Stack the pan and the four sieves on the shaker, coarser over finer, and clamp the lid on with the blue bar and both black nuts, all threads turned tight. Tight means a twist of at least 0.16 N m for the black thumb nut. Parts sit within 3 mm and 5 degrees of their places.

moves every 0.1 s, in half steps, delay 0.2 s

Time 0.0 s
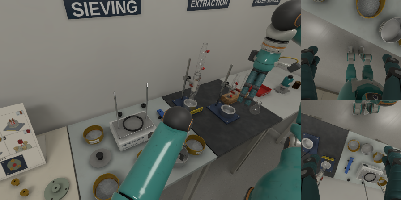C539 R591579362500600500437500422126t500425646i512574647m488574647e656555376 L520631317500600500563500578126t500575645i512426647m488426647e492587250

hold
R501494499 L500494500e497504503
R501482499e503482497 L500480500e495508509
R503466497501500501500e504468496 L501466499501500501500e495500512
R503454497e504458493 L503452500e499488510
R504444498e501452490 L501442499e502480510
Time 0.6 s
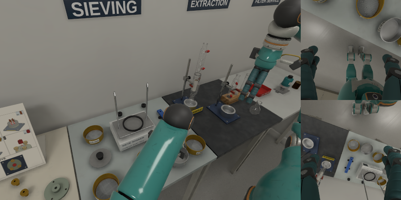C539 R592576362500600500437500422126t500425646i512574647m488574647e656554375 L520628317499600500563500578126t500575645i512426647m488426647e491588251

R503446500e502452491 L500446500e503474508
R501452499501500501500e503454494 L500452500501500501500e507468504
R500458500e504456496 L501460501e507468501
R500462500e505458497 L501462499e508468500
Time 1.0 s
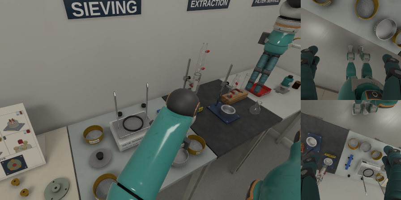C539 R593565361500600501437501422126t500425646i512574647m488574647e656544373 L521616316499600501563500578126t500575645i512426647m488426647e491584253

R500462500e504458498 L500462500e510468498
R499464501e501458501 L499464501e511470499
R496474504499500499500e502460504 L499476501499500499500e514474496
R492492506497500497500e497474506 L499494501497500497500e510490498
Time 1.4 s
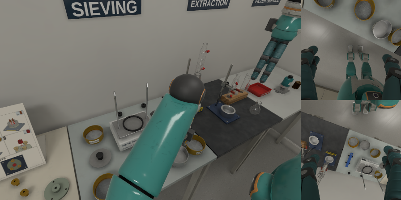C539 R593555361499600502437501422126t500425646i512574647m488574647e657534373 L521606316498600501563500578126t500575645i512426647m488426647e493577253

R493504505e495494506 L499506501e503506503
hold
hold
L500492500
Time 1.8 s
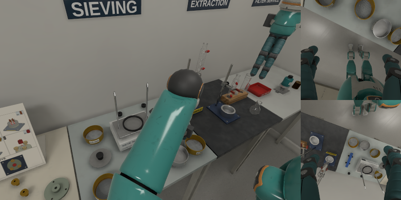C539 R591554362501600500437501422126t500425646i512574647m488574647e657528374 L520606317500600499563500578126t500575645i512426647m488426647e495574252

R501496499
B501502498
B505507493
B511514485
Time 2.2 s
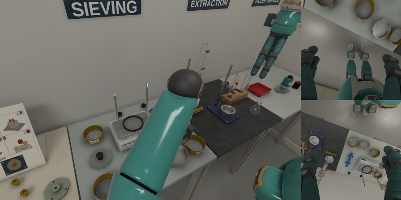C539 R591554362500600500437500422126t500425646i512574647m488574647e657529374 L520605317499600500563500578126t500575645i512426647m488426647e495574253

B517522477
B521527472
B523530469
R500500500 B524531467
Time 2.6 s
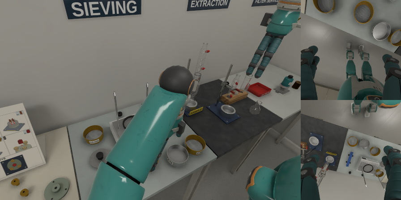C539 R588554361500600500433500426126t500425646i512574647m488574647e654529370 L514605320499600500567501574126t500575645i512426647m488426647e487574256

B523530468
B520527472
B516522477
B512516483
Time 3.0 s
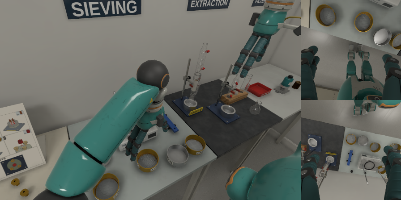C539 R580554361500600500427500432126t500425646i512574647m488574647e647529363 L504605326499600500573500568126t500575645i512426647m488426647e470574266

B506508491
B504504495
L506498500 B508507491
B517515482
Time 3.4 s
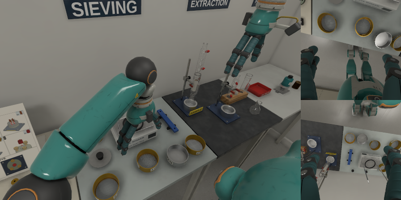C539 R575554361501600500423501436126t500425646i512574647m488574647e642529360 L497605330500600500577500564126t500575645i512426647m488426647e461574272

B525523473
B531528467
B534530464
B534529465
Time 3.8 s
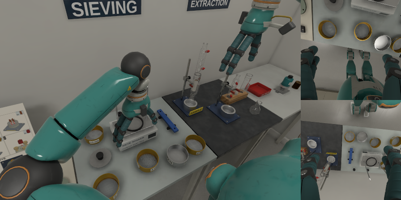C539 R571554363500600500420500441126t500425646i512574647m488574647e638529358 L491605337499600500581501559126t500575645i512426647m488426647e452574280

B530525469
B523520475
B514513483
B506505493
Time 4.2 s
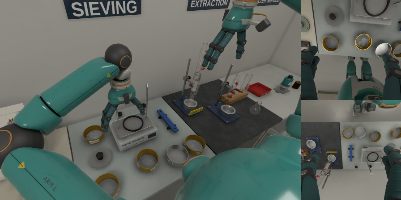C539 R562554368501600500414501449126t500425646i512574647m488574647e629529356 L480605351500600500586500551126t500575645i512426647m488426647e436574298

hold
hold
hold
hold
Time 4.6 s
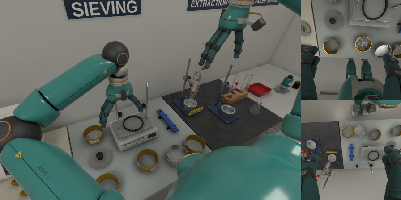C539 R561554369500600500413501451126t500425646i512574647m488574647e626529356 L479605353499600500587500549126t500575645i512426647m488426647e431574303

hold
hold
hold
hold
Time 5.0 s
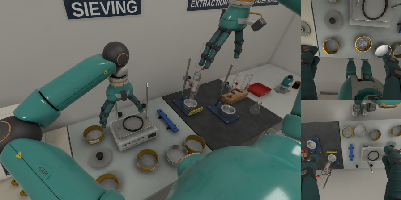C539 R561554369500600500413501451126t500425646i512574647m488574647e626529356 L479605353499600500587500549126t500575645i512426647m488426647e432574303

R501500501
R506500505501504501500
R513500509504506501500
R518500513506506503500e518500492
R522500517506508503500e525500487
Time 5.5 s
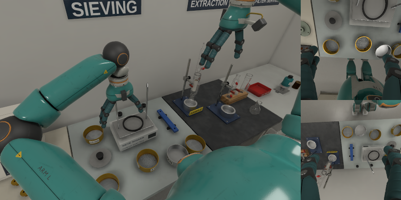C539 R562554369500600500413501451126t500425646i512574647m488574647e627529356 L479605353499600500587500549126t500575645i512426647m488426647e431574303

R528500520507512504500e528504487
R532502524507512504500e532506488
R537504525509514505500e536510489
R541504526509514505500e540510488
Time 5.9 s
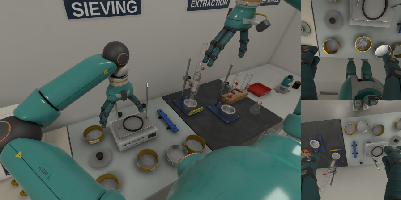C539 R567554373498600505409501458126t500425646i512574647m488574647e632530354 L479605353499600500587500549126t500575645i512426647m488426647e432574303

R546510530507516507500e542516489
R547510531507516507500e545518489
R549516536507516507500e548524492
R550520534506514508500e549528493
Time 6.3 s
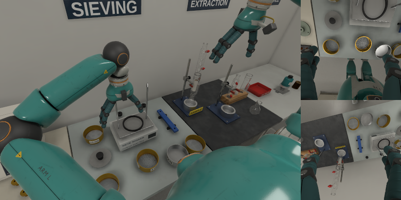C539 R575555379494599512405499468126t500425646i512574647m488574647e641532351 L479605353499600500587500549126t500575645i512426647m488426647e431574303

R549528536506514508500e549534496
R544534534505514510500e545538500
R539540535502512510500e544544505
R533546532502508510500e539546511
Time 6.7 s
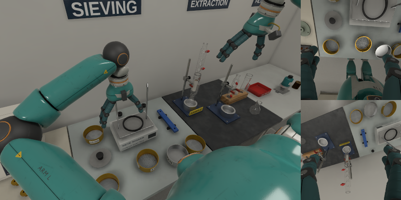C539 R586560387490598517403494478126t500425646i512574647m488574647e651539350 L479605353499600500587500549126t500575645i512426647m488426647e432574303

R523550531500504508500e535550515
R513556528500502508500e528550520
R500562527499500507500e523554526
R488562522499494507500e513552530
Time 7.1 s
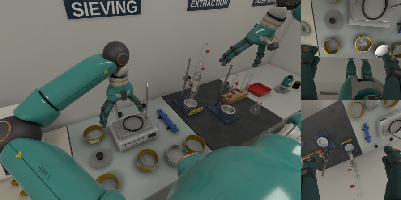C539 R593570394483597519402486484126t500425646i512574647m488574647e660549352 L479605353499600500587500549126t500575645i512426647m488426647e432574303

R474566517499490504500e505550537
R461562511500488506500e498548541
R453562504499486504500e493546544
R442558496500480503500e480538549
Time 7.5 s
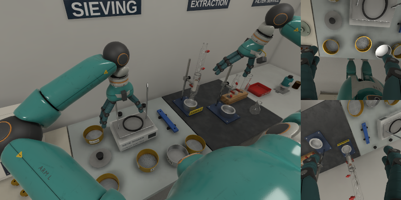C539 R590584399478596518404481481126t500425646i512574647m488574647e663561359 L479605353499600500587500549126t500575645i512426647m488426647e431575303

R431556490503478500500e470530551
R428552481504476498500e464522549
R426546474506474500500e460520548
R425546467503468500500e453514547
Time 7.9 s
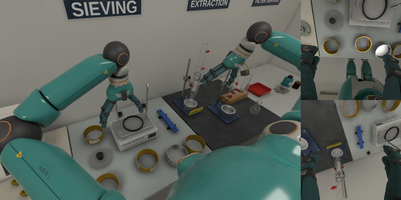C539 R578597398474595515408480467126t500425646i512574647m488574647e659569370 L479605353499600500587500549126t500575645i512426647m488426647e432574303

R423552460497462497500e445508550
R422556455495458493500e436506550
R428556449495458493500e436504545
R438550447498460493500e437500538
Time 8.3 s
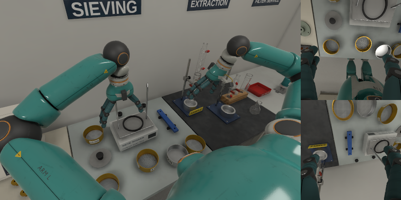C539 R563606392472595511416482449126t500425646i512574647m488574647e649572381 L479605353499600500587501549126t500575645i512426647m488426647e432574303

R447546445500460492500e434494532
R456546444500462492500e436490526
R463542448501464490500e442482520
R470540452502468489500e441482517
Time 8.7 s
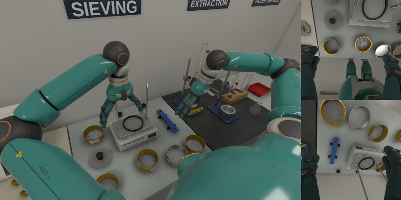C539 R547619379478597500438486423126t500425646i512574647m488574647e634573390 L479605353499600500587501549126t500575645i512426647m488426647e432574303

R478536456502470489500e443482513
R485536460502472489500e449478508
R491532465504474490500e453478504
R496528472505478491500e456482501
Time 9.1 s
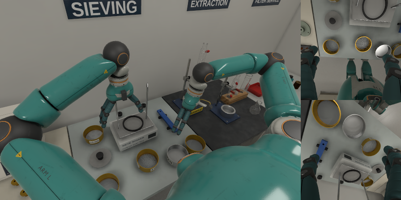C539 R541627370485599497456491411126t500425646i512574647m488574647e620569393 L479605353499600500587500549126t500575645i512426647m488426647e432574303

R500524476505482491500e465482501
R502520480502484491500e469484499
R501516484501486493500e474486499
R501514490503490494500e477490498
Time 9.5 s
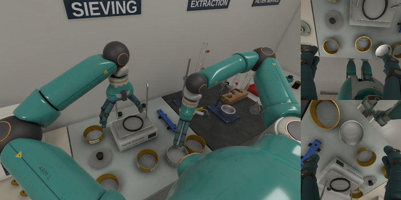C539 R540634363494600498472497404126t500425646i512574647m488574647e610564394 L479605353499600500587500549126t500575645i512426647m488426647e432574303

R502510491503492497500e486490498
R503506494501494499500
hold
hold
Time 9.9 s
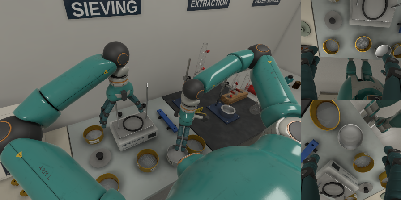C539 R540638360499600500482500402126t500425646i512574647m488574647e605562393 L479605353499600500587500549126t500575645i512426647m488426647e431574303

hold
R500522500501496499500t500505500i500495500m500495500 L482522514500508500500t500495500i500505500m500505500e494496489
R500548500501490499500 L463544526499516499500e490492481
R499570501499484499500 L445562537499524499500t500495500i500505500m500505500e489504482
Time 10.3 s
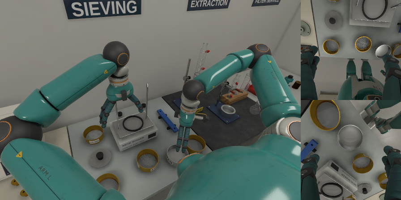C539 R541638359500600500484500401126t500425646i512574647m488574647e605562393 L479606353499600500588500548126t500575645i512426647m488426647e431574303

R499580501500482500500t500504500i500496500m500496500 L436570547501530499500t500496500i500504500m500504500e490524491
R500576500500484500500t500502501i500498501m500498501 L432580549503532500500t500498501i500502501m500502501
R499562499500486500500t500509503i500493502m500493502 L433578548501532501500t500491503i500507502m500507502
R500548500501488501500t500500501i500499500m500499500 L433576548501532501500t500500501i500501500m500501500
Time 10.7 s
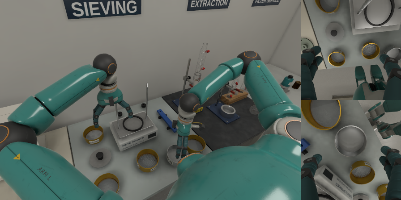C539 R541654359501600500496500400119t500431646i512567647m488567647e601570396 L466620362501600499595500530118t500568646i512433647m488433647e429576300

R501534499500492503500t500507501i500494501m500494501 L432578549501532501500t500494501i500506501m500506501
R501518499t500497498i500502499m500502499 L432580549501532501500t500503498i500498499m500498499
Rt500502500i500499500m500499500 L432580549501532501500t500497500i500501500m500501500
Rt500496498i500504499m500504499 L435578549501532501500t500503498i500497499m500497499
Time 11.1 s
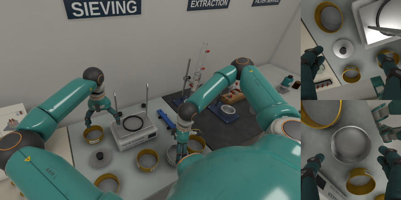C539 R541664359500600500503500400110t500436648i512563648m488563648e599577397 L451637373500600499600500507110t500564648i512437648m488437648e429586302

Ri500502499m500502499 L436578547501532501500t500502499
L444572541501528501500
Ri500501499m500501499 L454560534501522501500
L467546524501518501500
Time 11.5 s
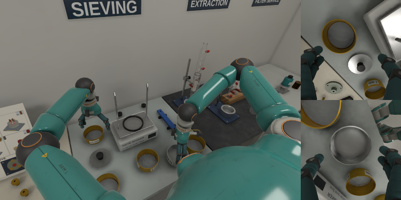C539 R541664359500600500503500400115t500434646i512565647m488565647e599578398 L437654383500600499599499483114t500566646i512435647m488435647e433594308

L480534517501514501500
L491518510
L497506503
hold
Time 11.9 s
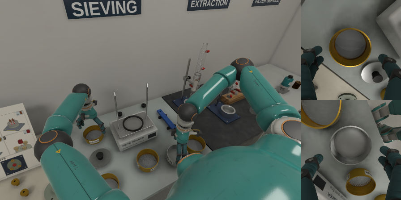C539 R541664359500600500503500400116t500433646i512566647m488566647e599578398 L430664388500600499596500472115t500567646i512435647m488435647e438599314

hold
R504516501
R509532502499500499500
R507542501
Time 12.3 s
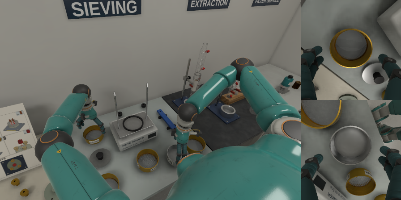C539 R541664359500600500503500400116t500433646i512566647m488566647e599578398 L430664388500600500596500472115t500567646i512435647m488435647e439600314

R506544500e493524502
R503538500
R500524500
R499512499
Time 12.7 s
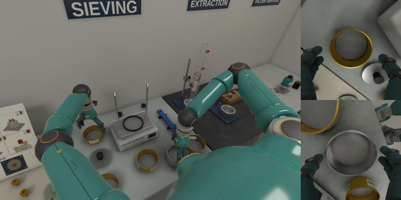C539 R542673359501600499503499400116t500433646i512566647m488566647e598583398 L430664388500600500596500472115t500567646i512435647m488435647e439600314

hold
R500500500
hold
Rt500505500i500496500m500496500
Rt500513500i500488500m500488500
Rt500512500i500488500m500488500
Rt500507500i500499500m500499500
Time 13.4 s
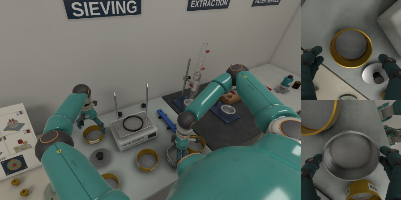C539 R542675359500600499503499400115t500434646i512565647m488565647e598585398 L430664388500600500596500472115t500567646i512435647m488435647e439600314

Rt500500501i500499501m500499501
Rt500507502i500494502m500494502
Rt500512502i500487502m500487502
hold
